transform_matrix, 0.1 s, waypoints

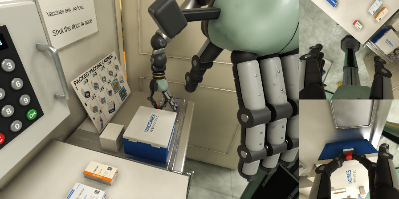R 275 -475 124, 5 23 -97, -82 57 10, 12, tips 0 -16 144, 23 84 143, 0 14 146, -23 88 141. L 407 62 526, 0 0 -100, 0 -100 0, 126, tips 0 76 145, 23 -74 147, 0 -74 147, -23 -74 147. Base. Camera 547 202 665, -26 -78 -57, -95 31 1
right matrix: -0.577 -0.816 0.047 0.275 -0.789 0.571 0.229 -0.475 -0.213 0.095 -0.972 0.124; gripper: 0.012; thumb: 0.000 -0.016 0.144; index: 0.023 0.084 0.143; middle: 0.000 0.014 0.146; ring: -0.023 0.088 0.141
left matrix: 1.000 0.001 -0.002 0.407 0.001 -1.000 0.002 0.062 -0.002 -0.002 -1.000 0.526; gripper: 0.126; thumb: 0.000 0.076 0.145; index: 0.023 -0.074 0.147; middle: 0.000 -0.074 0.147; ring: -0.023 -0.074 0.147
base: 0.000 0.000 0.000

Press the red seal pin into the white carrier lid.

right matrix: -0.574 -0.817 0.057 0.275 -0.789 0.570 0.228 -0.475 -0.219 0.086 -0.972 0.126; gripper: 0.000; thumb: 0.000 -0.005 0.140; index: 0.023 0.089 0.140; middle: 0.000 -0.003 0.138; ring: -0.023 0.087 0.141
left matrix: 1.000 0.001 -0.001 0.407 0.001 -1.000 0.001 0.062 -0.001 -0.001 -1.000 0.526
